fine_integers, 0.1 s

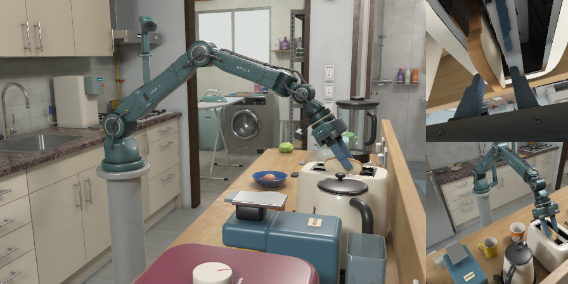R 662 -270 201, 50 -30 -82, 51 86 0, 36. Camera 301 -1339 483, 0 98 -20, 100 -1 -2
66172,-27046,20103,6760,24468,-2147,3563

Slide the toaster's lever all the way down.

66072,-27049,20203,6761,24470,-2147,3563
